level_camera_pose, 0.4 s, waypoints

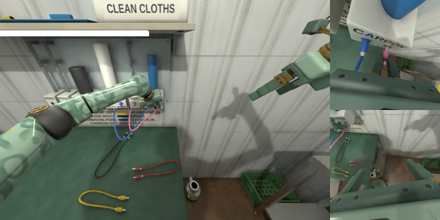R 306 134 298, -20 83 52, 94 1 34, 110. L -44 329 545, 30 80 51, 94 -34 -1, 13. Base. Head 0 33. Camera 620, 0 55 84, 100 0 0
R577534324480583552594501534110 L489582386530580551594466499013 B500500500 E500500

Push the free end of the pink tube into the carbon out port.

R577534325 L489583389530580552594466499000
